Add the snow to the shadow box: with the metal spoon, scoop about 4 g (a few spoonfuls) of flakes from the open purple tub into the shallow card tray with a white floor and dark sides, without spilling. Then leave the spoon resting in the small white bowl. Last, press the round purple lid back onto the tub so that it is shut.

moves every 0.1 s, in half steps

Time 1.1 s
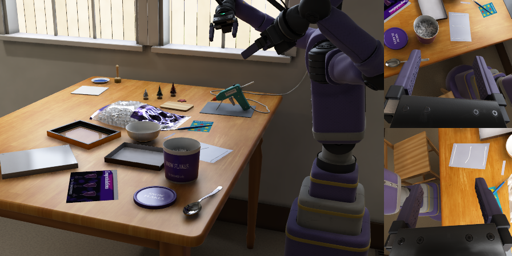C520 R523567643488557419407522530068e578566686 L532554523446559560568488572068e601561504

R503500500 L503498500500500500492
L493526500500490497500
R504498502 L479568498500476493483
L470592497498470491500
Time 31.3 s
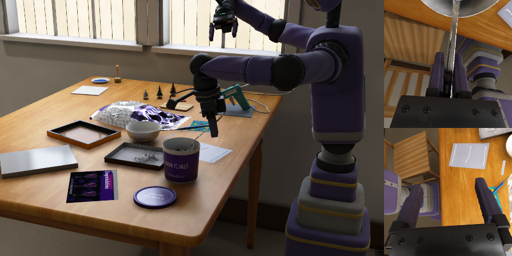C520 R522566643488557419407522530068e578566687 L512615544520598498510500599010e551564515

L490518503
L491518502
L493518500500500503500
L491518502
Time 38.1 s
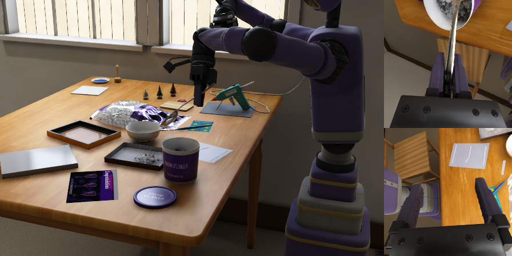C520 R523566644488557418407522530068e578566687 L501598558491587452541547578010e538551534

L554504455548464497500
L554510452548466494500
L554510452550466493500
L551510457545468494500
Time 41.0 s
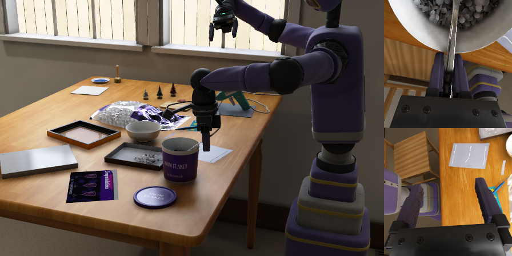C520 R522566643488557419407522530068e578566687 L507625545506600499510500599011e550566515

L508500501503500520500
L508496501503500520500
L510496500503500520500
L510498500502500523500
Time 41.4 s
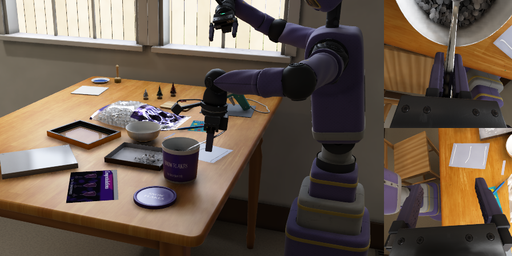C520 R522566643488557419407522530068e578566687 L508625545492600501510500599010e557569511

L510500500503500528500
L510502500503500530500
L509504498504500532500
L507504500504500532500
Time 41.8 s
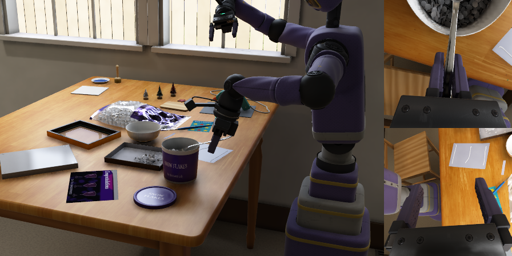C520 R523566643488557419407522530068e578566687 L510626545466594504510500599010e567572506

L506504501503500535500
L504502502503500535500e538520491
L503496500503500535500
L502492499503500535500
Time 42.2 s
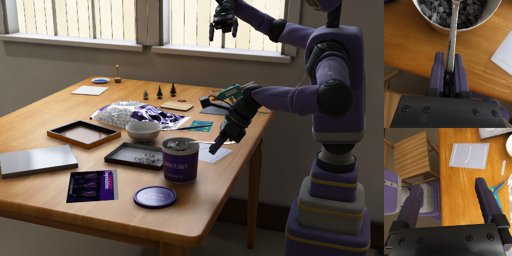C520 R523566643488557419407522530068e578566687 L510626545445583506510500599010e577576504

L500492500503500535500
L500492503504500532500
L500494503502500519500
hold
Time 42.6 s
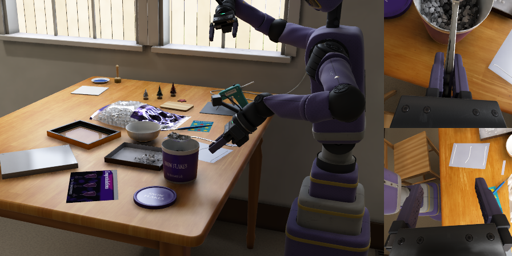C520 R523566643488557419407522530068e578566686 L510625545428569508510500599010e583579503

hold
hold
L503498500501500502500
hold
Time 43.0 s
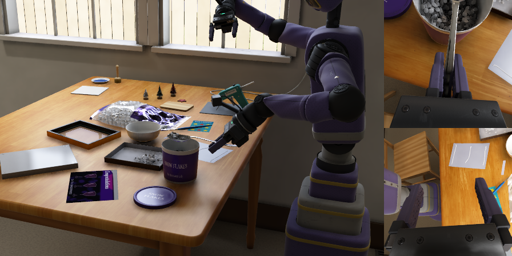C520 R522566643488557419407522530068e578566686 L509625545428569508510499599010e583579503

hold
hold
hold
hold
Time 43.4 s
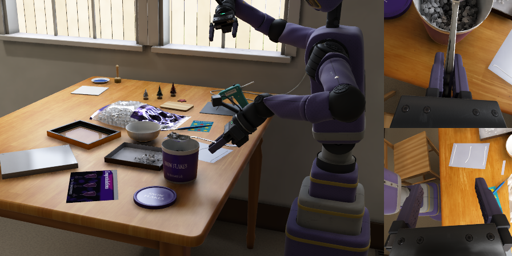C520 R523566643488557419407522530068e578566687 L509625545428569508510499599010e583579503

L497496510498496501500
L488496524498492501500e439480505
L475494546500486500500e393462520
L466494565500480500500e361458544
